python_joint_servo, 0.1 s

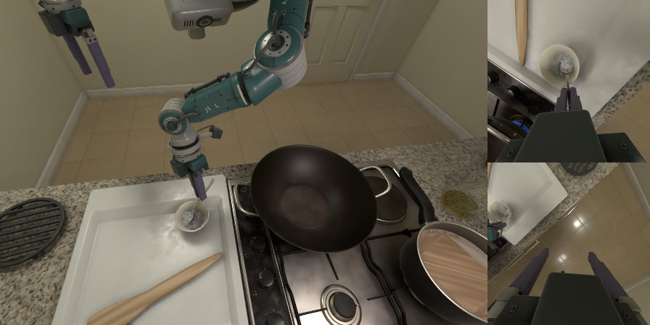R joints 87 29 -85 98 88 -93 69, 345 -94 290, 0 0 -100, 0 -100 0, 80. L joints 58 31 -94 76 55 -71 48, 356 205 65, 7 20 -98, -14 -97 -20, 6. Torso joints 793. Camera 562 460 575, -54 -34 -77, -57 82 4
right.servo_j([1.524, 0.499, -1.492, 1.709, 1.538, -1.631, 1.207])
right.gripper.move(0.080)
left.servo_j([1.005, 0.537, -1.649, 1.332, 0.967, -1.239, 0.841])
left.gripper.move(0.006)
torso.move(0.793)

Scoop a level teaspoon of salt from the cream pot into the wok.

left.servo_j([0.955, 0.671, -1.595, 1.461, 0.945, -1.111, 0.918])
left.gripper.move(0.000)
